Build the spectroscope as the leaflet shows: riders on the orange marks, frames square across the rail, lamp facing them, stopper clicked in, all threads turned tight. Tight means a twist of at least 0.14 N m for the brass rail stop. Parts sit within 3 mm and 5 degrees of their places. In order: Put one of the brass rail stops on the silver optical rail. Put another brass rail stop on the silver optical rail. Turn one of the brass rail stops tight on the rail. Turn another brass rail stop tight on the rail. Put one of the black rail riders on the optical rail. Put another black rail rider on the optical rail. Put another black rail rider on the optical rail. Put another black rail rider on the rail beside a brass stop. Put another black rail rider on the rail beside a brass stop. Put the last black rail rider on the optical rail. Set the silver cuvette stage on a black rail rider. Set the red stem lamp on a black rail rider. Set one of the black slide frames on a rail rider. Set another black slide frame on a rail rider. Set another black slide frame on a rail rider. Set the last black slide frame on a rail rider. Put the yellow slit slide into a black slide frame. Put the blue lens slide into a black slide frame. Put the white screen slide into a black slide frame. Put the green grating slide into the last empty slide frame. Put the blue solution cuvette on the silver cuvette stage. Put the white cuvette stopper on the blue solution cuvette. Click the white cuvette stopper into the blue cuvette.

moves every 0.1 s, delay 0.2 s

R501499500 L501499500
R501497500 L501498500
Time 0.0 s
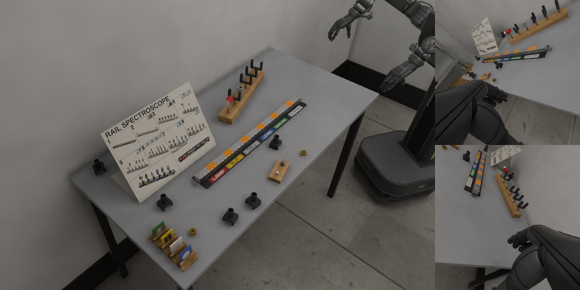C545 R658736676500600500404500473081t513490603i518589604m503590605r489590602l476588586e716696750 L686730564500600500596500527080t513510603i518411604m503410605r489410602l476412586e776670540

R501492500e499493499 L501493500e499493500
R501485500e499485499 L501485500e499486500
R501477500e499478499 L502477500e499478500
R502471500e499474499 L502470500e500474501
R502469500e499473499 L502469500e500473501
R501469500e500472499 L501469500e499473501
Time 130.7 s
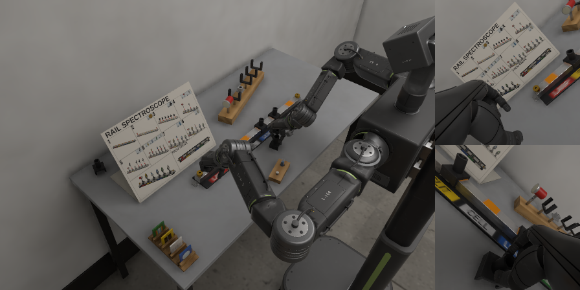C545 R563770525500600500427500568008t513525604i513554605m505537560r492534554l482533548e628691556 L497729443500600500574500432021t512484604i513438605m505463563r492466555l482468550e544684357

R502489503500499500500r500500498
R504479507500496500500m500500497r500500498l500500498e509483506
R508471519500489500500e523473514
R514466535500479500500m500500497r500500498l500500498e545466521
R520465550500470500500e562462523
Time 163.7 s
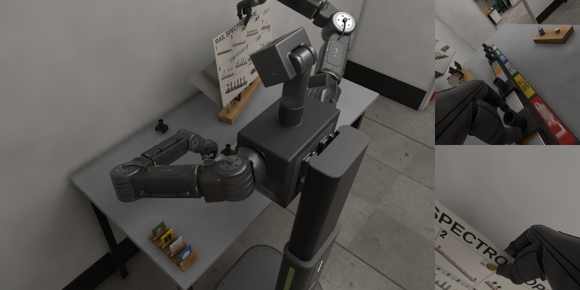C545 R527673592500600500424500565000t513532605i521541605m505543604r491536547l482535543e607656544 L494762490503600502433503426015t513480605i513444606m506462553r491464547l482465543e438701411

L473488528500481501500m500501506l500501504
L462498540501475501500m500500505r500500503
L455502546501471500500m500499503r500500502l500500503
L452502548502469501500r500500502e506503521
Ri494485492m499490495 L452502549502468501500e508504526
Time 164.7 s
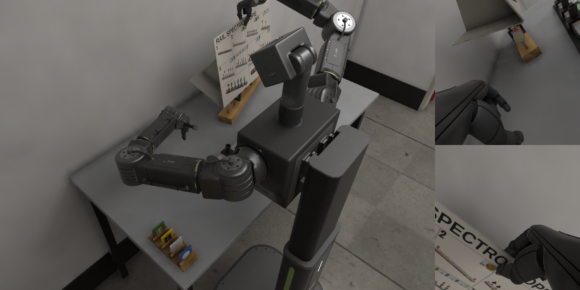C545 R527673592500600500424500565000t513532605i521541605m506543605r491536547l482535543e607656544 L464756522500600503494503400021t513485605i513438606m506463562r491466555l482467550e442700427

L453503549503468502500
Rm500491494 L455502547503469502500
L459503542503472502500
Rt507525488i494484491m502493496 L469509530503479501500
L481515518502487501500
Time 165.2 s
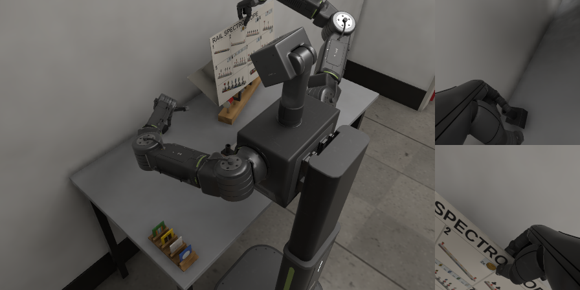C545 R527673592500600500424500565000t514532605i521541605m502542604r491536547l482535543e607656544 L444757543498600505539506408021t513485605i513438606m506463562r491466555l482467550e454702446

Rt505525489i494483491 L491514507502493501500
hold
Rt504524489m498492495
hold
L500499498500500501500
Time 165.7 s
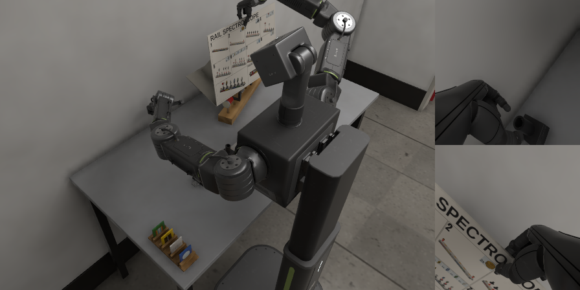C545 R527673592500600500424500565000t515532605i520542605m507542604r491536547l482535543e607656544 L437762550496600507553508416021t513485605i513438606m506463562r491466555l482467550e461705453

hold
hold
L502507498
L502514498501500500500
Rt503524489 L503521498
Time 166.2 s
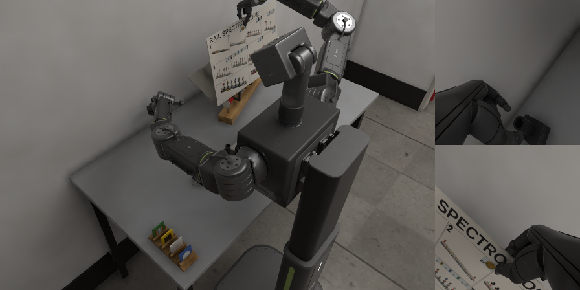C545 R527673592500600500424500565000t515532605i520542605m507542604r491536547l482535543e607656544 L437762550495600507553508416021t513485605i513438606m506463562r491466555l482467550e462705454

L502521498
L501515498
hold
hold
L501499497
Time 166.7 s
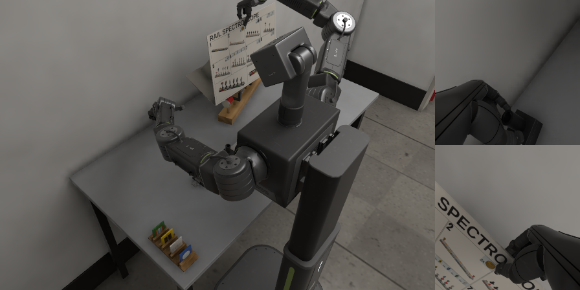C545 R527673592500600500424500565000t515532605i520542605m507542604r491536547l482535543e607656544 L437770550496600507553508416021t513485605i513438606m506463562r491466555l482467550e466709455

hold
hold
hold
Rt502524489
hold
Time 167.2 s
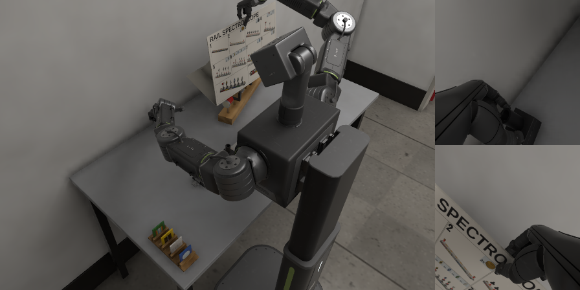C545 R527673592500600500424500565000t515532605i520542605m507542604r491536547l482535543e607656544 L437770550496600507553509416021t513485605i513438606m506463562r491466555l482467550e465709455

L501498497
hold
hold
hold
Lt500495500i500506500
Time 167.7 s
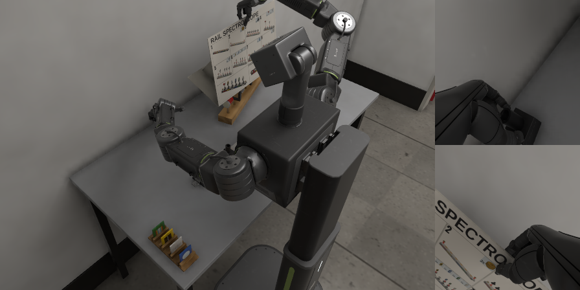C545 R527673592500600500424500565000t514532605i520542605m507542604r491536547l482535543e607656544 L437770550496600507553509416021t513485605i513438606m506463562r491466555l482467550e465709455

hold
Lt500495500i500507500
Lt500496500i500507500m499500501
Lt500496500i500507500
Lt500496500i501507500
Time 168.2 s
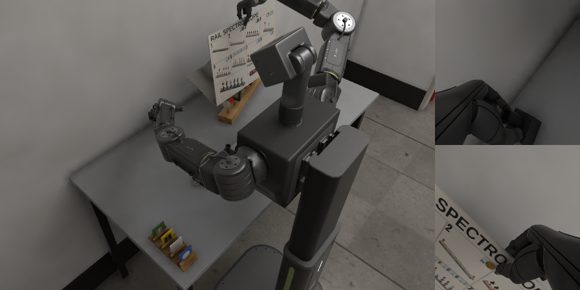C545 R527673592500600500424500565000t514532605i520542605m507542604r491536547l482535543e607656544 L437770550496600507553509416013t513480605i513444606m506463562r491466555l482467550e465709455

Lt500497499i501505498
Lt501492498i502510497m500500498r500500499l501500499
Lt501486496i502515494m500500497r500500497l501500498
Lt501484495i502515494
L501498497t501483495i502516494m500500497l501500498
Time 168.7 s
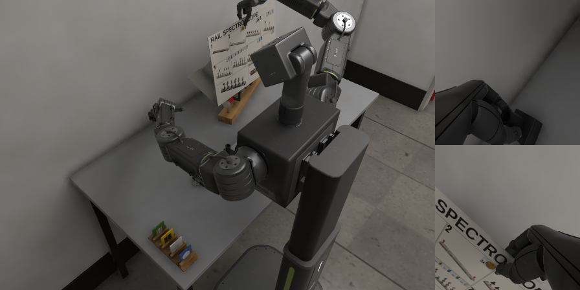C545 R527673592500600500424500565000t514532605i520542605m507542604r491536547l482535543e607656544 L437770550496600507553509416010t513478605i513448606m505463562r491466555l482467549e465709455

L501496497t502483495r500500498l500500498
L500489495t502484496m500500497r500500498e493492498
L499479491r500500498l500500498
Rt501524489i495484492m498493497 L496473479500499500500
L493472461499498500500m500500498r500500498l500499498
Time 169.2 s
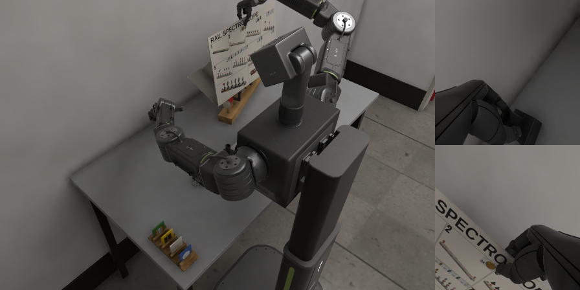C545 R527673592500600500424500565000t514532605i520542605m507542604r491536547l482535543e607656544 L437768550495600508553509416009t513478604i513449605m505463558r492466551l482467546e462707453

L489474445499496499500
Rm498492496 L487475435499496499500
L487477432499495498500m500500498r500499499l500499499e462486438
Rm498491495 L487477431499496498500
L487478431498496498500
